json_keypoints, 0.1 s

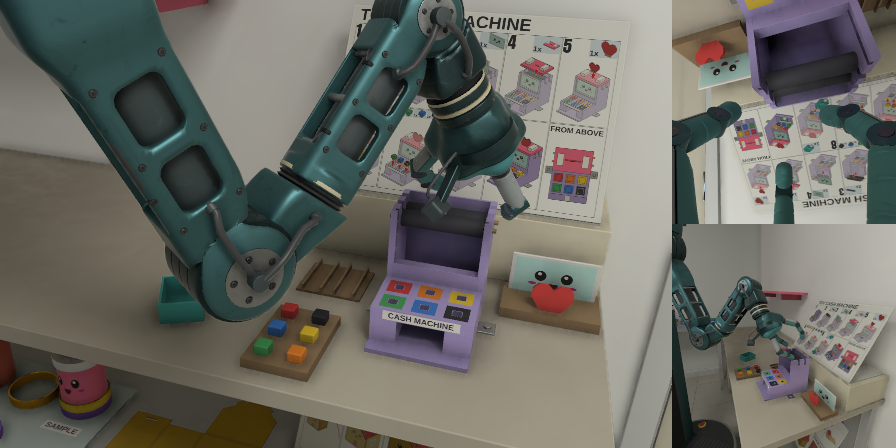R 548 59 199, 60 45 -66, -10 86 50, 78, tips 0 -53 153, 40 23 153, -37 21 153. Base. Camera 31 -450 456, 49 77 -42, 85 -52 3
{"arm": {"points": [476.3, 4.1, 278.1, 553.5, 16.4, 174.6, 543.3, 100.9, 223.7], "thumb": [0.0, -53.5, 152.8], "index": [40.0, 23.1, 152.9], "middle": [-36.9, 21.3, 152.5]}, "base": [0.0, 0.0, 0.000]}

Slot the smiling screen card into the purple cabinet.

{"arm": {"points": [499.4, 5.5, 288.9, 572.7, 19.7, 186.9, 556.9, 91.4, 216.2], "thumb": [0.0, -43.9, 152.8], "index": [29.0, 17.1, 152.9], "middle": [-26.9, 15.3, 152.5]}}
